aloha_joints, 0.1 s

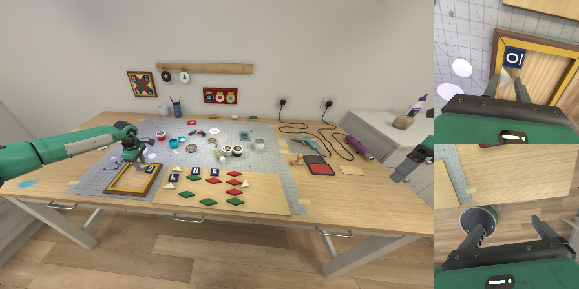R joints 100 90 -76 113 -80 113 -155, 408 -525 262, 0 0 -100, 0 -100 0, 110. L joints 91 55 -103 84 -89 78 116, 645 406 33, 0 1 -100, -100 7 0, 36. Torso joints 623. Base. Camera 141 2 565, 79 3 -61, 3 -100 0
[1.591, 0.955, -1.803, 1.472, -1.546, 1.360, 2.018, 0.33, 1.748, 1.572, -1.322, 1.974, -1.398, 1.964, -2.706, 1.00, 0.623, 0.000, 0.000, 0.000]

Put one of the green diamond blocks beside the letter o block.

[1.602, 0.957, -1.798, 1.477, -1.542, 1.375, 2.019, 0.33, 1.749, 1.572, -1.322, 1.974, -1.398, 1.964, -2.706, 1.00, 0.623, 0.000, 0.000, 0.000]
